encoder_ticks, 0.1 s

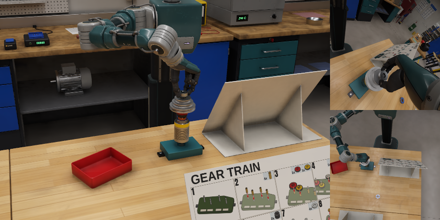R joints 92 37 -85 77 127 -88 -78, 540 -79 1090, 1 1 -100, -50 87 1, 25, tips 14 26 124, 24 65 125, 6 66 125, -10 42 56, -22 41 51. Torso joints 736. Base. Camera 1737 -421 1583, -89 21 -41, 22 97 1
3100,2466,1080,2925,3490,1044,1161,25,14,26,124,24,65,125,6,66,125,-10,42,56,-22,41,51,736,0,0,2048

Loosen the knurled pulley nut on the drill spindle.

3111,2364,1064,2809,3489,852,895,10,16,41,120,23,56,123,6,59,122,-10,42,56,-22,41,51,735,0,0,2048
